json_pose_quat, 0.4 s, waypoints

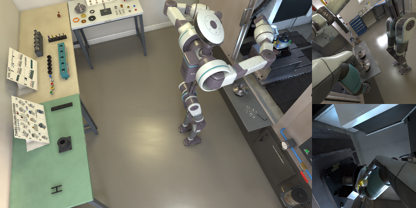R 807 206 308, 21 -57 -79, 96 29 5, 15, tips 21 33 153, 23 83 155, 9 54 93. L 372 420 214, 5 1 -100, -6 100 1, 19, tips 22 -31 153, 23 -85 155, 9 -55 93. Base. Camera -615 -1071 1805, 11 52 -84, 96 -28 -5
{"right": {"position": [0.807, 0.206, 0.308], "rotation": [0.272, 0.571, 0.755, -0.174], "gripper": 0.015, "thumb": [0.021, 0.033, 0.153], "index": [0.023, 0.083, 0.155], "middle": [0.009, 0.054, 0.093]}, "left": {"position": [0.372, 0.420, 0.214], "rotation": [0.025, -0.031, 0.999, 0.005], "gripper": 0.019, "thumb": [0.022, -0.031, 0.153], "index": [0.023, -0.085, 0.155], "middle": [0.009, -0.055, 0.093]}, "base": [0.000, 0.000, 0.000]}

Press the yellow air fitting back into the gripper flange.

{"right": {"position": [0.784, 0.217, 0.313], "rotation": [0.224, 0.641, 0.724, -0.120], "thumb": [0.022, 0.034, 0.153], "index": [0.022, 0.082, 0.155], "middle": [0.008, 0.054, 0.094]}, "left": {"index": [0.022, -0.085, 0.154]}}
